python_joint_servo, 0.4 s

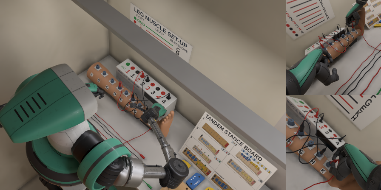R joints 57 36 -85 101 23 -56 66, 486 -29 953, 7 6 -100, 96 26 8, 1, tips 16 34 107, 19 55 110, 7 46 63, -10 43 56, -22 42 51. L joints -36 30 16 121 69 -45 -28, 331 263 937, 14 -32 -94, -91 32 -24, 12, tips 18 -28 107, 18 -66 108, 7 -44 74, -10 -40 66, -22 -39 60. Torso joints 418. Base. Camera -256 -584 2420, 44 38 -81, 71 -70 6
right.servo_j([0.987, 0.622, -1.482, 1.763, 0.404, -0.985, 1.160])
right.gripper.move(0.001)
right.move_thumb(0.016, 0.034, 0.107)
right.move_index(0.019, 0.055, 0.110)
right.move_middle(0.007, 0.046, 0.063)
right.move_ring(-0.010, 0.043, 0.056)
right.move_little(-0.022, 0.042, 0.051)
left.servo_j([-0.628, 0.531, 0.274, 2.114, 1.200, -0.785, -0.491])
left.gripper.move(0.012)
left.move_thumb(0.018, -0.028, 0.107)
left.move_index(0.018, -0.066, 0.108)
left.move_middle(0.007, -0.044, 0.074)
left.move_ring(-0.010, -0.040, 0.066)
left.move_little(-0.022, -0.039, 0.060)
torso.move(0.418)
base.move(0.000, 0.000, 0.000)

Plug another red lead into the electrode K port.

right.servo_j([0.965, 0.607, -1.490, 1.728, 0.382, -0.961, 1.165])
right.gripper.move(0.000)
right.move_thumb(0.021, 0.060, 0.089)
right.move_index(0.025, 0.030, 0.088)
right.move_middle(0.007, 0.046, 0.062)
right.move_ring(-0.010, 0.042, 0.056)
right.move_little(-0.021, 0.041, 0.052)
left.servo_j([-0.622, 0.533, 0.271, 2.111, 1.198, -0.787, -0.487])
left.move_thumb(0.017, -0.028, 0.107)
left.move_little(-0.021, -0.039, 0.060)
